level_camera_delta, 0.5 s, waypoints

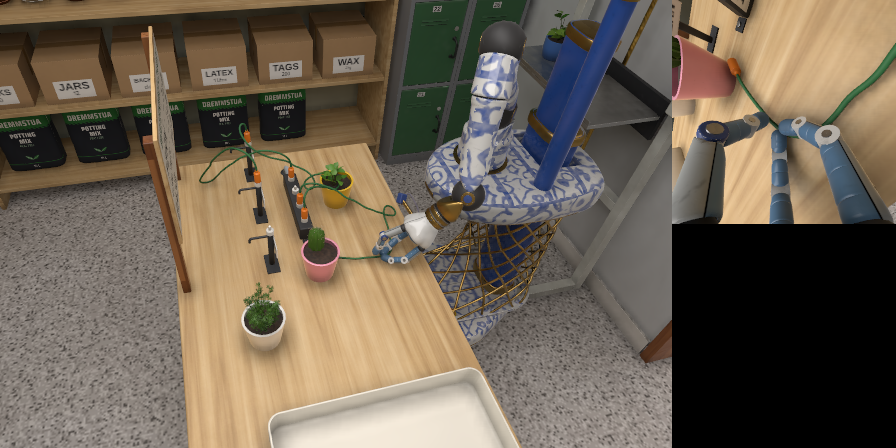R 166 944 829, -68 72 -11, 71 69 13, 13, tips 0 -28 147, 6 -2 143, -7 -3 143. Base. Camera 953, 3 71 70, 100 -5 0

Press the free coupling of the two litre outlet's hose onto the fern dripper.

R533501490500437497497t500500499i489501495m513501494 B500500500
